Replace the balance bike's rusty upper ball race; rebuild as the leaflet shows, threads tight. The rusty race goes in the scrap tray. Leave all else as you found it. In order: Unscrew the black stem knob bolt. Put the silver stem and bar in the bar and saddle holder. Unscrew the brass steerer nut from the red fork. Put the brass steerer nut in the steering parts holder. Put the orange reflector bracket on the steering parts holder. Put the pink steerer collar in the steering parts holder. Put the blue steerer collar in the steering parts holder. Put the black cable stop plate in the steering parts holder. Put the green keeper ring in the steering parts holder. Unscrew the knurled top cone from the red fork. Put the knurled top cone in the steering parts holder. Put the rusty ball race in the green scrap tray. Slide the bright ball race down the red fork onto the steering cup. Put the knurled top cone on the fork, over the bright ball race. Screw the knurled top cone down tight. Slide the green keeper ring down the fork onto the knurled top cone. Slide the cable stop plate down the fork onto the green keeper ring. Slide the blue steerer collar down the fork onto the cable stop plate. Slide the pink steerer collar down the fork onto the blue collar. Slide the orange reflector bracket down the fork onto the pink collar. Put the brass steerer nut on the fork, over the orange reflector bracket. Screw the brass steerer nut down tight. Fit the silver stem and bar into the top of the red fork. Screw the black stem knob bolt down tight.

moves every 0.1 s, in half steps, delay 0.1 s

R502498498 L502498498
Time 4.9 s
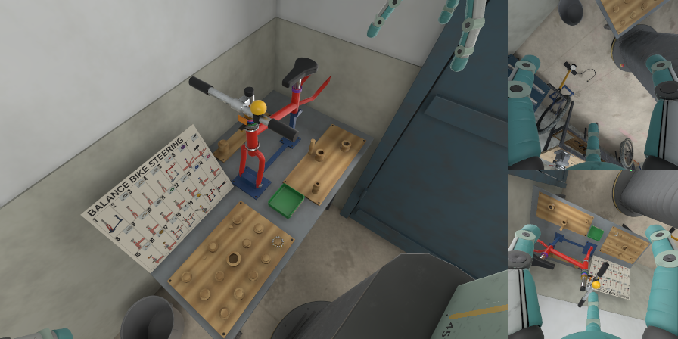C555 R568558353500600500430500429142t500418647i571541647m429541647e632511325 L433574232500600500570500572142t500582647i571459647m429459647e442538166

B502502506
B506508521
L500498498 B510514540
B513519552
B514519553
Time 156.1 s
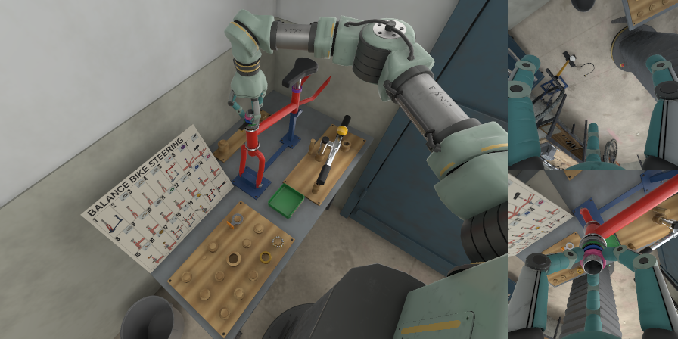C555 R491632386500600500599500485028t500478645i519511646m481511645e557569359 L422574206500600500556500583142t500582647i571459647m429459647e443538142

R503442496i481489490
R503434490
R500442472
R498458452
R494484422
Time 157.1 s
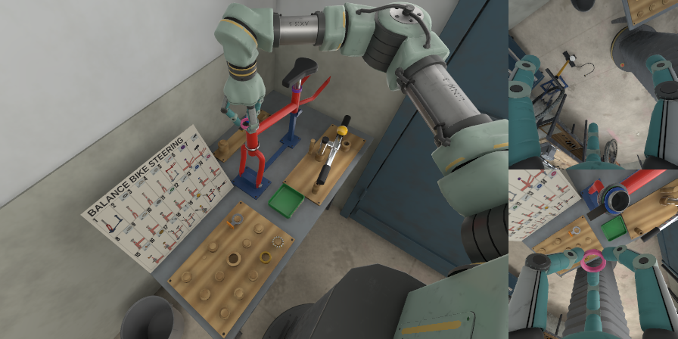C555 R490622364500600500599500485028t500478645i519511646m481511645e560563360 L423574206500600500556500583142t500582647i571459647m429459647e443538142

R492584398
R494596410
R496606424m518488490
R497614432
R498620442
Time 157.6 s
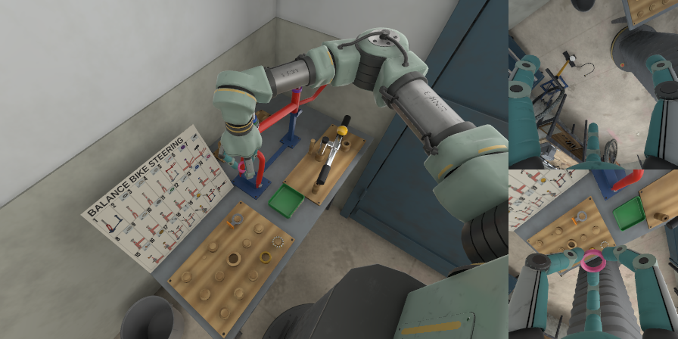C555 R487640342500600500599500485028t500478645i519511646m481511645e556575359 L422574206500600500556500583142t500582647i571459647m429459647e443538142

R499622448
R500622452
R500622452
R498622452
R498624452
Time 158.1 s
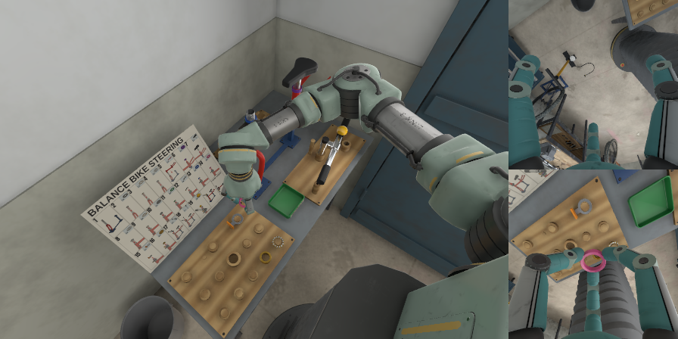C555 R486667331501600500599499485028t500478645i519511646m481511645e550591356 L422574206500600500556500583142t500582647i571459647m429459647e443538142

R498622452
R500618454
R499602462
R500584472
R502562484
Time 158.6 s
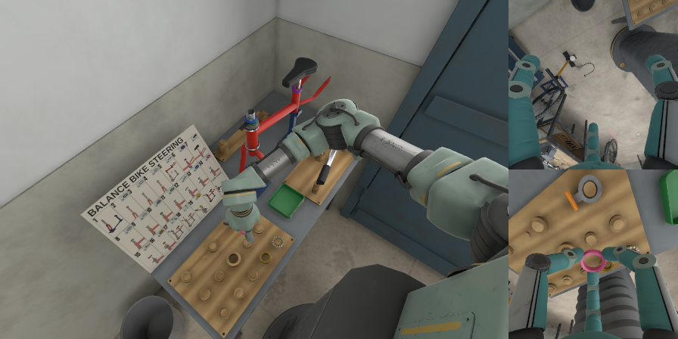C555 R486691322501600500599499485028t500478645i519511646m481511645e545608349 L422574206500600500556500583142t500582647i571459647m429459647e443538142

R503546492
R502526500
R502510500
hold
hold
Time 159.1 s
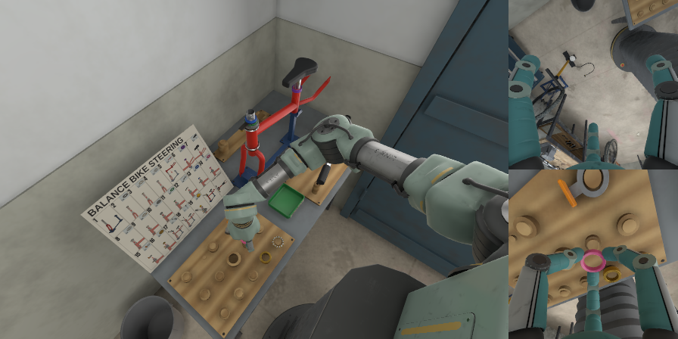C555 R485704319500600500599500485028t500478645i519511646m481511645e543615345 L422574205500600500556500583142t500582647i571459647m429459647e443538142

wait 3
R502496502
hold
hold
R502500502
R504506501
R504510499
R504512497
R502512500m517488490
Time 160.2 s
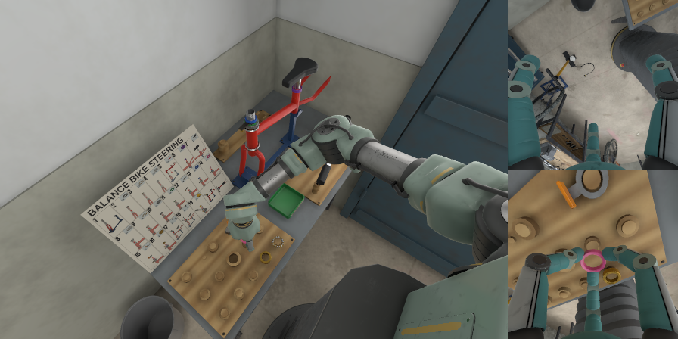C555 R485704319500600500599500485028t500478645i519511646m481511645e544615345 L422574206500600500556500583142t500582647i571459647m429459647e443538142

R502512500
R502512502
R502512500
R502512502
R502512500
